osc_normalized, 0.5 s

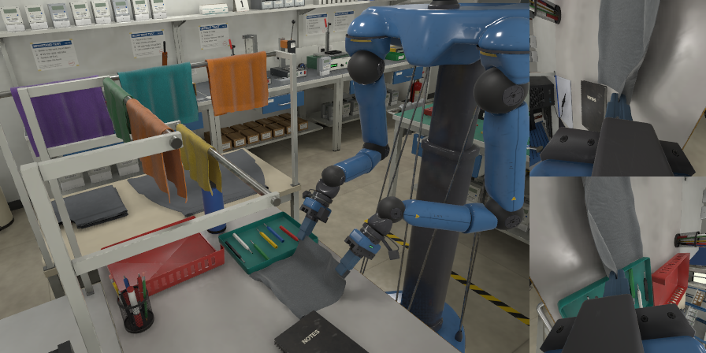R 405 -145 87, 66 8 -74, 75 -3 66, 2. L 419 53 86, 66 -16 -74, -74 4 -67, 2. Base. Camera 1057 674 834, -48 -76 -45, -83 56 -5

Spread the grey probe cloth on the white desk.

[0.252, -0.008, 0.253, -0.008, -0.089, 0.003, 0.95, 0.249, -0.013, 0.258, -0.006, -0.087, -0.004, 0.97, 0.000, 0.000, 0.000]
